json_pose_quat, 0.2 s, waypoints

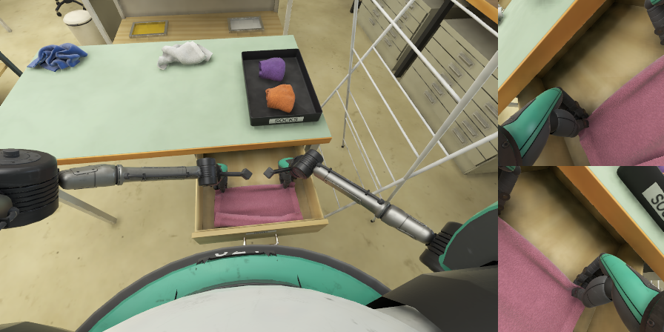R 400 -172 682, -24 -3 -97, 96 12 -24, 3, tips 17 32 125, 22 50 126, 1 50 126, -13 47 122, -27 49 109. L 401 52 681, -25 3 -97, -96 11 25, 0, tips 16 -38 125, 22 -51 126, 2 -49 125, -13 -47 121, -27 -49 110. Base. Head -6 57. Camera 89 -7 1367, 50 -5 -87, -10 -99 0
{"right": {"position": [0.400, -0.172, 0.682], "rotation": [0.081, -0.657, -0.744, 0.093], "gripper": 0.003, "thumb": [0.017, 0.032, 0.125], "index": [0.022, 0.050, 0.126], "middle": [0.001, 0.050, 0.126], "ring": [-0.013, 0.047, 0.122], "little": [-0.027, 0.049, 0.109]}, "left": {"position": [0.401, 0.052, 0.681], "rotation": [0.083, 0.661, -0.740, -0.094], "gripper": 0.000, "thumb": [0.016, -0.038, 0.125], "index": [0.022, -0.051, 0.126], "middle": [0.002, -0.049, 0.125], "ring": [-0.013, -0.047, 0.121], "little": [-0.027, -0.049, 0.110]}, "base": [0.000, 0.000, 0.000], "head": [-0.101, 1.001]}

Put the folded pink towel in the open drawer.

{"right": {"position": [0.401, -0.173, 0.702], "rotation": [0.074, -0.658, -0.745, 0.083], "gripper": 0.000, "thumb": [0.021, 0.075, 0.103], "index": [0.018, 0.026, 0.113], "middle": [0.005, 0.038, 0.118], "little": [-0.028, 0.049, 0.109]}, "left": {"position": [0.402, 0.052, 0.701], "rotation": [0.075, 0.662, -0.741, -0.085], "thumb": [0.021, -0.081, 0.101], "index": [0.018, -0.026, 0.113], "middle": [0.005, -0.038, 0.119]}}
